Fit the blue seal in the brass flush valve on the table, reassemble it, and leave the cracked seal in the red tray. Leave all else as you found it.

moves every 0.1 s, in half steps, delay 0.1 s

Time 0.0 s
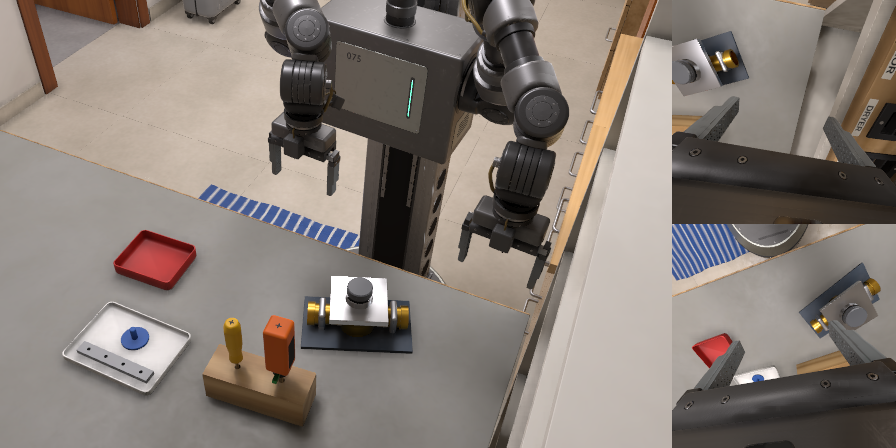C542 R492704502500600500587500451110e471609563 L574704446500600500587500451110e567607509

hold
R500496500 L500496500
R500484500e500484500 L500484500e500484500
R500466500e500466500 L500466500e500466500
R500450502e500454502 L500452502e500454502
R502446502e501452504 L500446502e501452504
R502448502e501454504 L500446502e501452504
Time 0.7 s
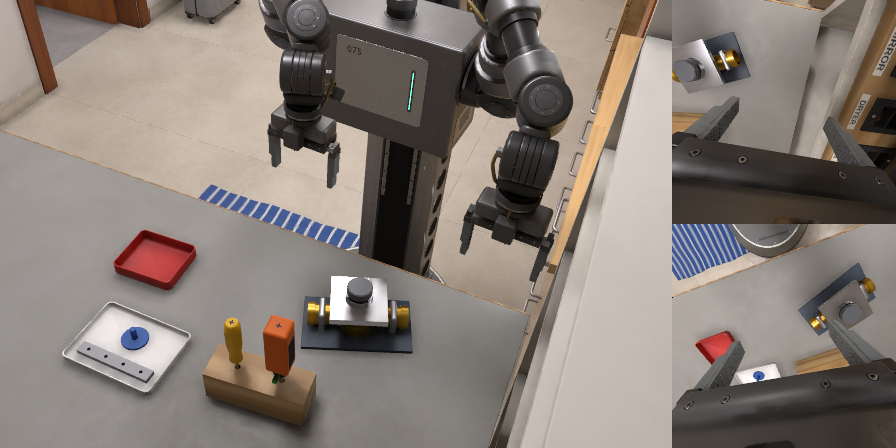C542 R492696502500600500587500451110e471601564 L574696446500600500587500451110e568599509

R500454500e502456500 L500454500e502456500
R500458500e500458500 L500458500e500458500
R500460500e500458500 L500460500e500458498
R500458500e500458498 L500458500e500456500
R500460500e498458498 L500460500e498458498
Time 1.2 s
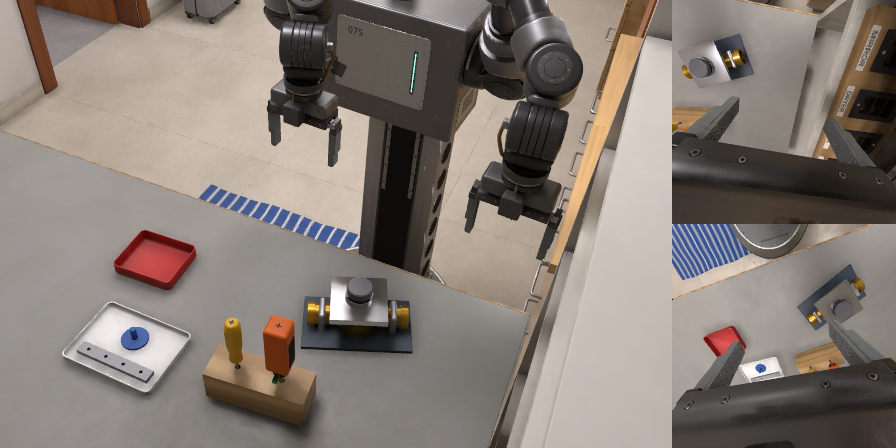C542 R492685502500600500587500451110e472590564 L574684446500600500587500451110e568588510

R500468500e497460493 L500468500e497460495
R500484500e499474494 L500482500e497474495
hold
hold
hold
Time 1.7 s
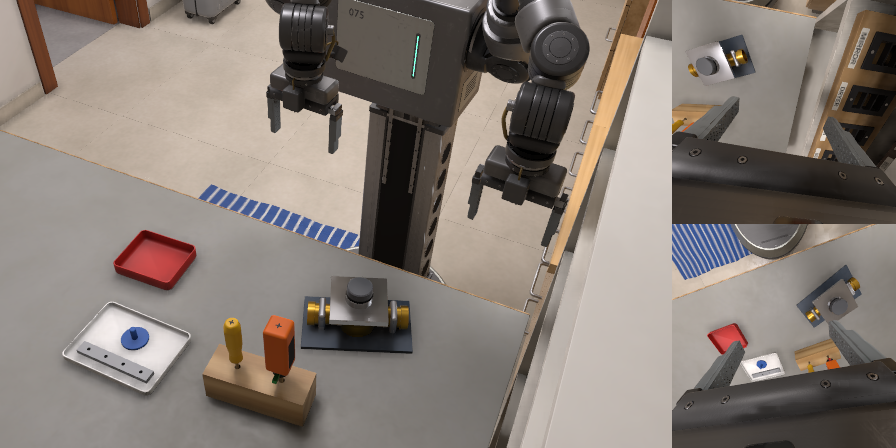C542 R492680502500600500587500451110e471584563 L574679446500600500587500451110e567583509

hold
hold
R487506493500514500460 L496500489494504499489
R473514486500530500460 L492500473488510499479e480510498
R456524476500546500460 L484502453480516499500
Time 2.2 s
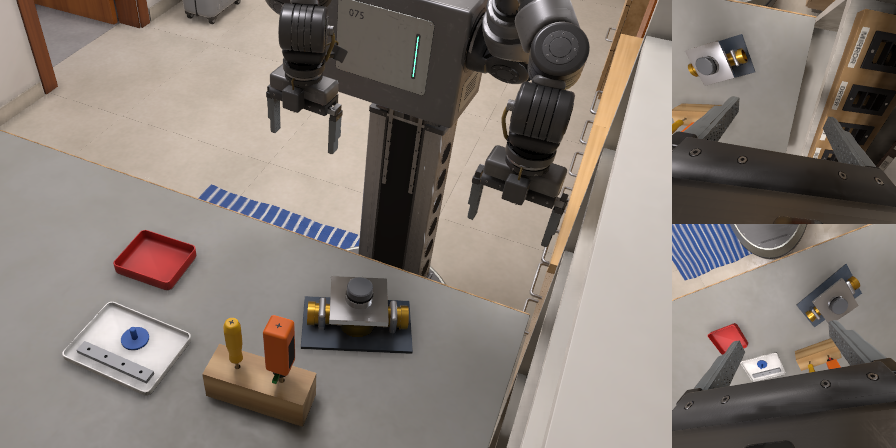C542 R491680501500600500584500446100e470586562 L574679444500600497586498449099e566583509

R445528469500556500471 L474502435474522498487
R444532467500560500500e452540467 L466498414464532494500
R444532467500562500500e448544466 L457494398455540492489
R444532467500562500500e446550465 L447488390449546489500
R444530469500562500500e448552468 L439484388448550486500
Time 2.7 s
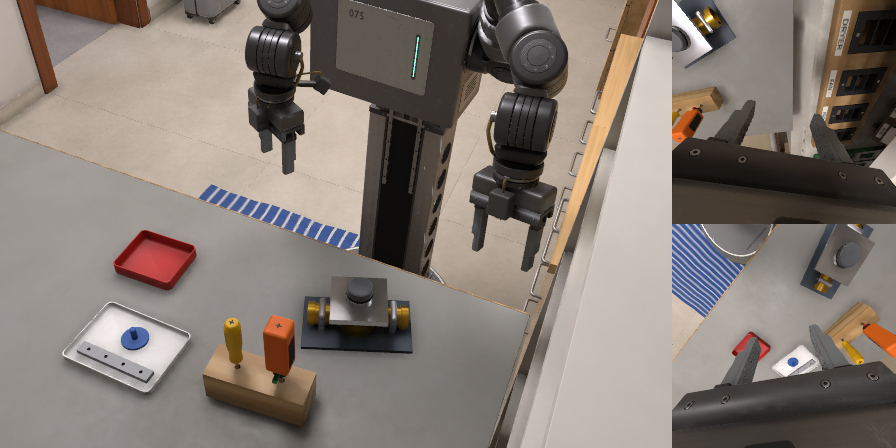C542 R476688492500600501542500409064e459596553 L565678421500593464567474430068e556590506

R444532469500562500500e454554469 L431478388446552484500
R444532469500562502500e465548472 L428474393445552481500
R444532467500562502500 L420470400443552479500
R446530467498562502500 L414468409444552477500
R446530467498562502500e475552476 L408466418444552477500
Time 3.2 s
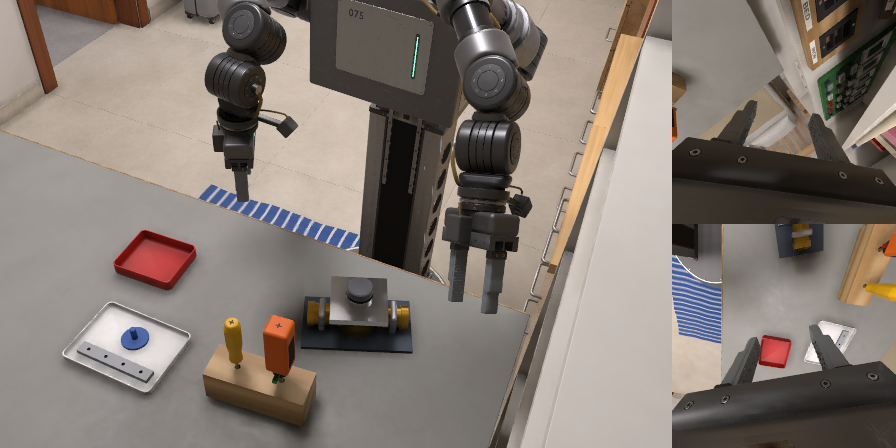C542 R463696485500600500493501400064e450608546 L548673397490571431529435429068e544601502

R444532469500562500500e480556473 L400464426442552475500
R444532469500560500500e487554475 L396466435440550474500
R445530469500560500500 L389466446440550474500
R455526473500550502500 L390466459440548474500
R466520480500538502500 L388466470438546476500
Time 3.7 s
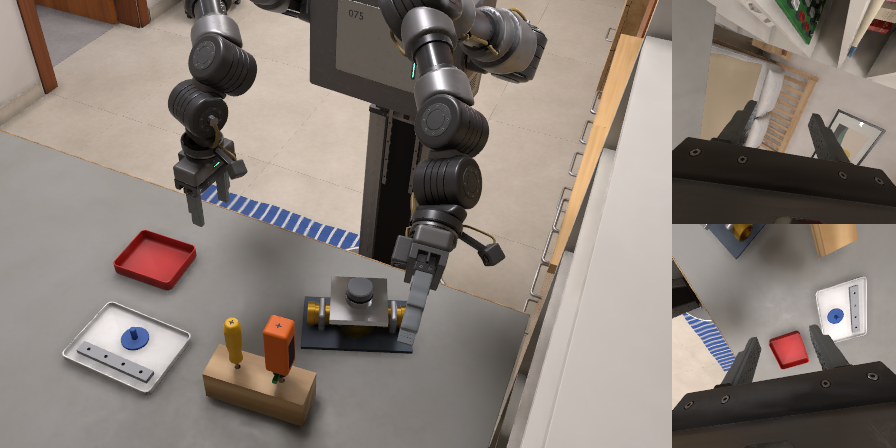C542 R448705476500600500439500421064e447622539 L519664379464532413482406472068e534616497

R482510490500522502500 L387468481435544477500
L389472493437544480500
L388474505435542481500
L394478517434540485500
L399482530433538489500
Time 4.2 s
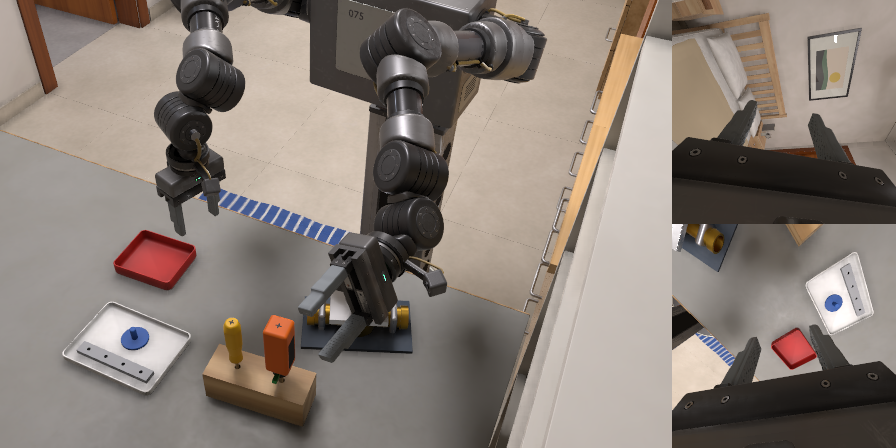C542 R445706474500600500431500427064e447624538 L493657377437499422466411529068e529634492

L407486540434538491500
L420490547437534496500
L431494552441530499500
L448496550451524501500
L463498545458520503500
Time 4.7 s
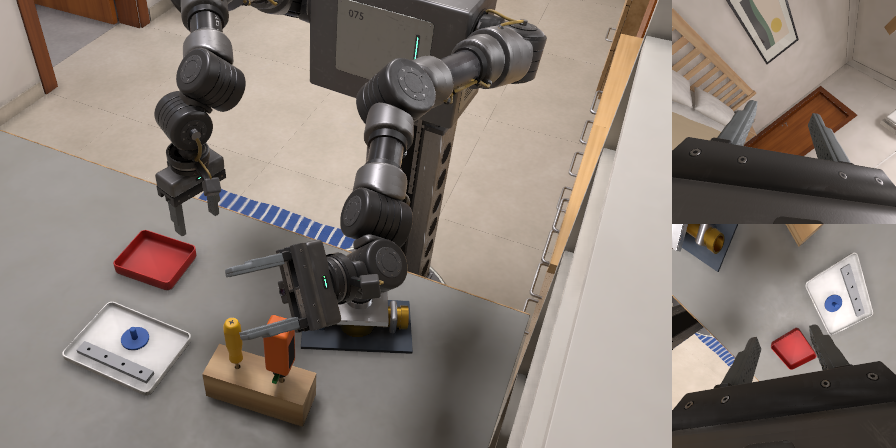C542 R445706474500600500432500427064e447624538 L472655387417468453477443579068e530651486

L476498534470514504500
L487500522483508504500
hold
L499500504
L500498502498500500500
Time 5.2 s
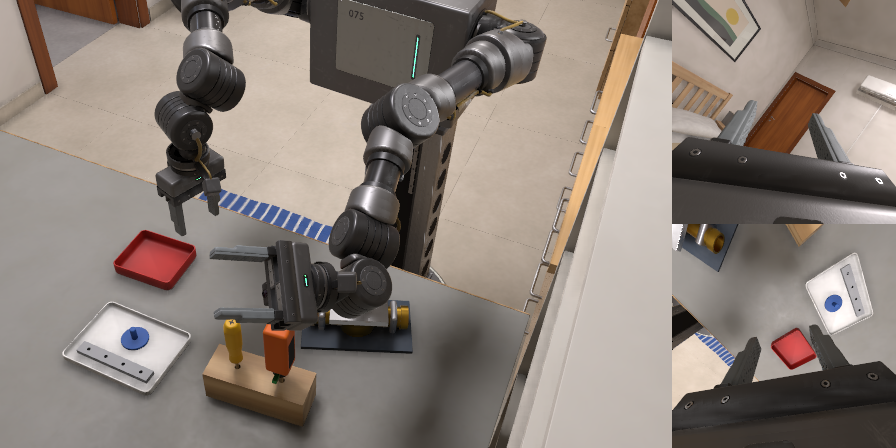C542 R445706474500600500432500427064e447624538 L467655393415459467486458589068e532655484

hold
hold
hold
L502498498498500500500
L507496497495498497500
L510492494491496494500
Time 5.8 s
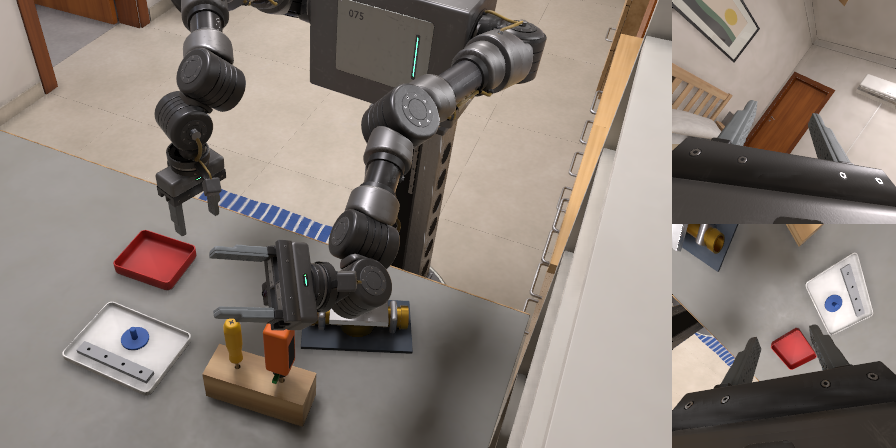C542 R445706474500600500432500427064e447624538 L467654393415459468485460590068e532656484

L514488493487496493500
L518484492482494490500
L523482489478492487500
L523478487474492486500
L528474486469490483500
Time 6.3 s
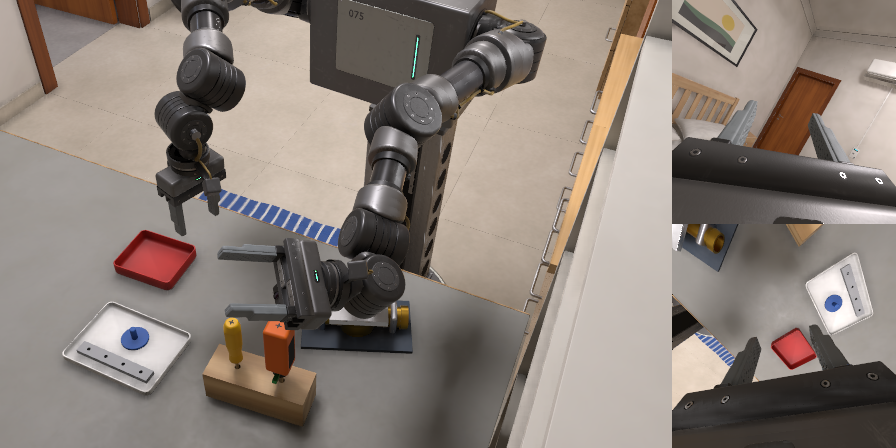C542 R445706474500600500432500427064e447624538 L472650391412463469477477595068e534655482

L532472487466488480500
L534468487462488479500
L534462487458488476500
L536460488455488473500
L537458490451488471500
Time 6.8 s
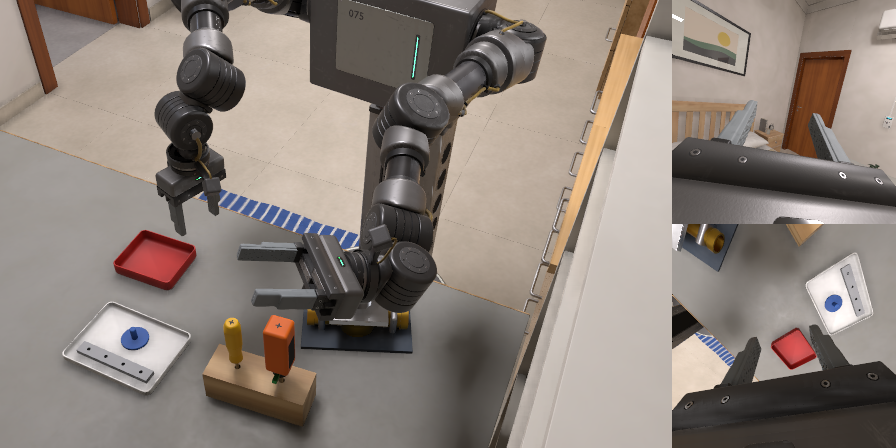C542 R445706474500600500432500427064e447624538 L480643388409470471467512593068e537653480

L537456492447488470500
L536454494444488467500
L533454497442488464500
L533452499439488462500
L530452503437490459500
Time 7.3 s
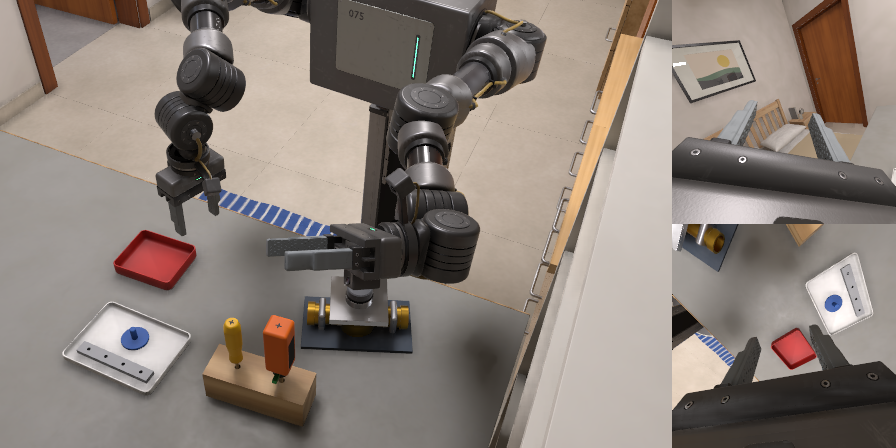C542 R445706474500600500432500427064e447624538 L489631386405485472469563571068e541651477

L527452506434490454500
L526456510433492452500
L522458513431494450500
L517462514432496446500
L515466516431498443500
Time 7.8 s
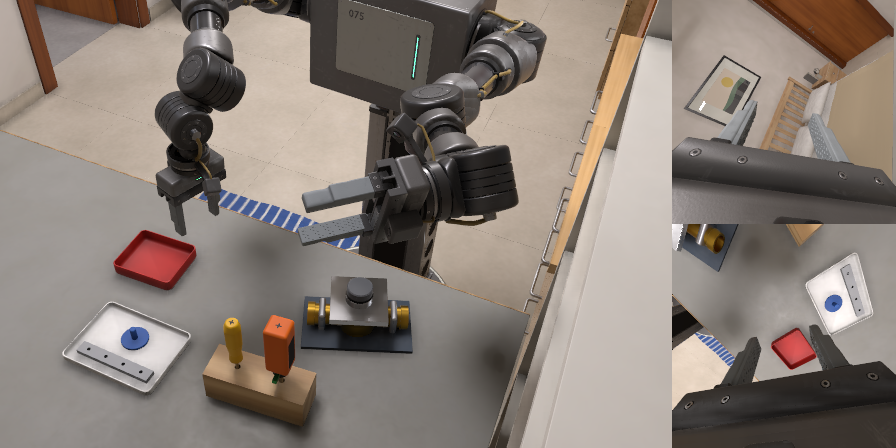C542 R445706474500600500432500427064e447624538 L495620388406508467502598520068e545648475

L513472517430500439500
L510478519431502435500
L506484518433504434500
L504490517436506430500
L505498515437506426500
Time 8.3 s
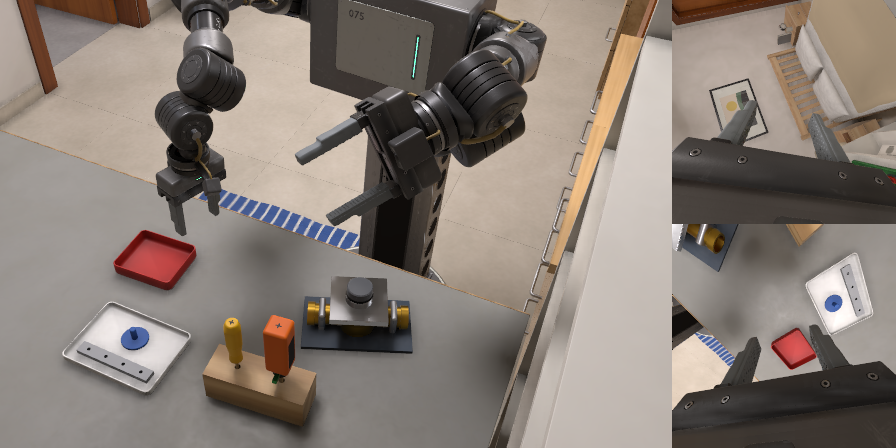C542 R445706474500600500432500427064e447624538 L498614393421539453559569458068e550644473

L505504515439508425500e505496497
L505510513442508421500e505498497
L506516512447510418500e507496497
L509524506450510415500
L512526503454510414500
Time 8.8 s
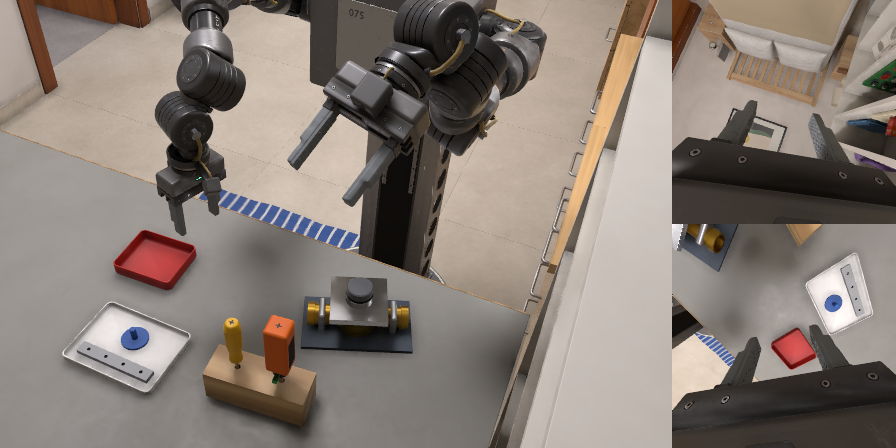C542 R445706475500600500432500427064e447624538 L499617396448555435577497437068e552644472

L514530501457510410500
L518532500461508409500
L521534497467508409500
L524534493471506409500
L526534494474506408500
